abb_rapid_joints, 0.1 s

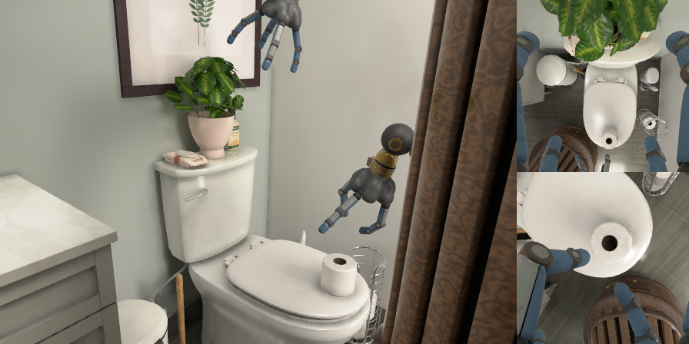R joints 83 32 -121 123 -161 85 25, 522 -114 699, 33 15 -93, -85 -38 -36, 53, tips 0 -37 179, 146 0 158, 0 36 179, -146 0 158. L joints 20 110 -98 84 85 -93 -125, 817 98 1158, 31 34 -89, 95 -17 26, 195, tips 0 110 179, 110 0 179, 0 -109 179, -110 0 179. Torso joints 315. Camera -375 420 1167, 92 -24 -31, -25 -97 2
T_ROB_R: MoveAbsJ [82.7,31.7,-120.5,123.0,-161.3,84.6,24.6], vmax, fine, tool0;
T_ROB_R: g_MoveTo 53.1;
T_ROB_R: Set_thumb [0.0,-36.6,178.9];
T_ROB_R: Set_index [145.6,0.0,157.8];
T_ROB_R: Set_middle [0.0,36.1,179.0];
T_ROB_R: Set_ring [-145.5,0.0,157.8];
T_ROB_L: MoveAbsJ [19.9,109.8,-98.4,83.6,85.0,-93.2,-125.2], vmax, fine, tool0;
T_ROB_L: g_MoveTo 195.4;
T_ROB_L: Set_thumb [0.0,109.5,179.0];
T_ROB_L: Set_index [109.5,-0.2,178.5];
T_ROB_L: Set_middle [0.0,-109.4,179.3];
T_ROB_L: Set_ring [-109.8,0.2,178.6];
Set_torso [315.2];

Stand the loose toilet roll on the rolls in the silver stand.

T_ROB_R: MoveAbsJ [82.6,31.8,-120.4,123.1,-161.2,84.7,24.5], vmax, fine, tool0;
T_ROB_R: g_MoveTo 53.3;
T_ROB_R: Set_index [146.5,0.0,157.0];
T_ROB_R: Set_middle [0.0,36.1,179.5];
T_ROB_R: Set_ring [-146.5,0.0,157.0];
T_ROB_L: MoveAbsJ [19.7,109.9,-98.5,83.4,85.1,-93.2,-125.3], vmax, fine, tool0;
T_ROB_L: Set_thumb [0.0,109.0,179.6];
T_ROB_L: Set_index [109.7,-0.2,178.4];
T_ROB_L: Set_middle [0.1,-109.0,179.3];
T_ROB_L: Set_ring [-109.4,0.3,178.8];
Set_torso [309.9];
